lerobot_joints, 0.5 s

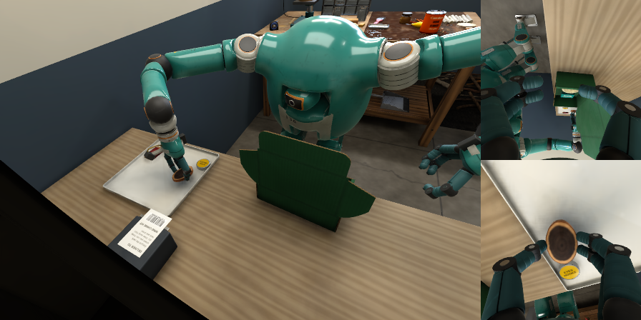R joints 87 80 -55 107 -92 89 -21, 506 -296 47, 0 0 -100, -36 -93 0, 44, tips 0 -30 145, 12 31 146, -12 32 146. L joints 95 124 -74 121 -43 68 9, 363 347 143, -1 -50 -86, 100 -1 0, 49, tips 0 34 130, 12 -32 130, -12 -32 130. Torso joints 353. Base. Camera 871 165 576, -63 -39 -67, -46 88 -8
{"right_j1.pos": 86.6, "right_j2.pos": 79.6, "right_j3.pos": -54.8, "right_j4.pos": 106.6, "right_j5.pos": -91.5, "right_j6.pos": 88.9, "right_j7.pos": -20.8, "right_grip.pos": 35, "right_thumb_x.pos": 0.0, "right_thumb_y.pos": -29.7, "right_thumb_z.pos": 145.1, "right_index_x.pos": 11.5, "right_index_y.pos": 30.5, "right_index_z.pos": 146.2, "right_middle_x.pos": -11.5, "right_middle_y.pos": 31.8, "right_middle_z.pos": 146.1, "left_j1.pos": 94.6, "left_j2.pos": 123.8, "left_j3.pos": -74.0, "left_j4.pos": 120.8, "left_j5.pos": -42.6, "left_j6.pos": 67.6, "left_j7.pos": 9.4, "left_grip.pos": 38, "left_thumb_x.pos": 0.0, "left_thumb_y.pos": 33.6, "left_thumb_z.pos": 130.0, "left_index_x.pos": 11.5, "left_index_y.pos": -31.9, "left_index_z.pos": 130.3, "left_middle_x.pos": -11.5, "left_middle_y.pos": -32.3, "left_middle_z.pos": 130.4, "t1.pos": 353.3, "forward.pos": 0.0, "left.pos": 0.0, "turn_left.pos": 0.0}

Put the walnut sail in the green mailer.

{"right_j1.pos": 93.5, "right_j2.pos": 77.2, "right_j3.pos": -54.5, "right_j4.pos": 122.4, "right_j5.pos": -86.5, "right_j6.pos": 94.3, "right_j7.pos": 35.8, "right_grip.pos": 23, "right_thumb_x.pos": 0.0, "right_thumb_y.pos": -16.5, "right_thumb_z.pos": 142.0, "right_index_x.pos": 11.5, "right_index_y.pos": 20.0, "right_index_z.pos": 144.2, "right_middle_x.pos": -11.5, "right_middle_y.pos": 21.3, "right_middle_z.pos": 144.2, "left_j1.pos": 94.5, "left_j2.pos": 123.7, "left_j3.pos": -74.2, "left_j4.pos": 120.8, "left_j5.pos": -42.7, "left_j6.pos": 67.4, "left_j7.pos": 9.4, "left_grip.pos": 39, "left_thumb_x.pos": 0.0, "left_thumb_y.pos": 33.2, "left_thumb_z.pos": 130.1, "left_index_x.pos": 11.5, "left_index_y.pos": -31.8, "left_index_z.pos": 130.2, "left_middle_x.pos": -11.5, "left_middle_y.pos": -32.3, "left_middle_z.pos": 130.3, "t1.pos": 354.4, "forward.pos": 0.0, "left.pos": 0.0, "turn_left.pos": 0.0}
